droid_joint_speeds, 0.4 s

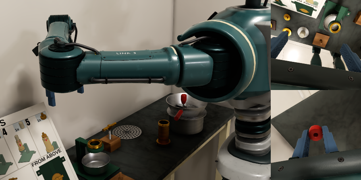R joints 38 95 -79 103 83 -49 -149, 273 -520 88, 0 -2 -100, 33 94 -1, 27. L joints 93 48 -86 96 -87 96 -132, 486 238 323, 0 0 -100, 0 -100 0, 110. Torso joints 509. Base. Camera -181 873 680, 51 -78 -36, -84 -55 -1

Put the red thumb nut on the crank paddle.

[0.49, 0.03, 0.16, 0.58, -0.06, -0.70, -0.07, 0.99, 0.00, 0.00, 0.00, 0.00, 0.00, 0.00, 0.00, 0.00, -0.002, 0.000, 0.000, 0.000]
